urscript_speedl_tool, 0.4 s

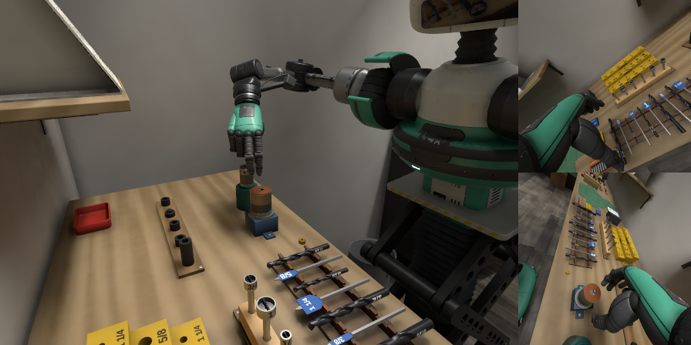R -12 231 643, 4 100 0, -5 1 -100, 54, tips 15 14 124, 23 84 126, 6 82 125, -9 40 65, -21 39 59. L 257 145 174, 0 100 0, 90 0 45, 96, tips 15 12 123, 21 -106 124, 4 -106 125, -13 -107 122, -28 -104 102. Base. Camera 1247, -1 37 93, 100 2 0

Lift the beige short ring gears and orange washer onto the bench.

speedl(in_tool([0.018, 0.052, 0.038, -0.01, -0.07, 0.00]), a=5) # right
rq_move(90) # right
set_thumb([0.000, -0.015, 0.000]) # right
set_index([0.000, 0.003, -0.001]) # right
set_middle([0.002, 0.009, 0.000]) # right
set_ring([0.000, -0.001, 0.003]) # right
set_little([0.000, 0.000, 0.003]) # right
speedl(in_tool([0.000, 0.000, 0.000, 0.00, 0.00, 0.00]), a=5) # left
rq_move(0) # left
set_thumb([0.000, 0.000, 0.000]) # left
set_index([0.000, 0.000, 0.000]) # left
set_middle([0.000, 0.000, 0.000]) # left
set_ring([0.000, 0.000, 0.000]) # left
set_little([0.000, 0.000, 0.000]) # left
set_base([0.000, 0.000, 0.000])
